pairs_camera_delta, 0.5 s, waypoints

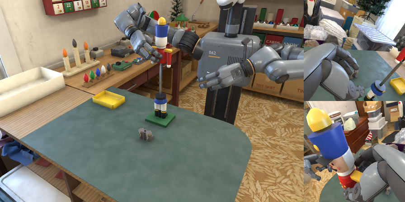R 29 -186 873, 81 56 19, -17 52 -84, 42, tips 17 18 123, 26 77 125, 6 76 124, -14 43 56. L 201 -81 830, -65 19 74, 64 -40 66, 36, tips 17 -20 123, 26 -73 125, 6 -73 124, -13 -41 66. Camera 604, -1 -86 -51

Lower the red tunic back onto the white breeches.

R: position x=+0 y=+10 z=+6 grip=-15 thumb thumb_x=+1 thumb_y=+14 thumb_z=-2 index index_x=+0 index_y=-6 index_z=+0 middle middle_x=-1 middle_y=-7 middle_z=-2 ring ring_x=+0 ring_y=+0 ring_z=+0 | L: position x=+0 y=+0 z=+0 grip=-1 thumb thumb_x=+0 thumb_y=+1 thumb_z=+0 index index_x=+0 index_y=+1 index_z=+0 middle middle_x=+0 middle_y=+0 middle_z=+0 ring ring_x=+0 ring_y=+0 ring_z=-1
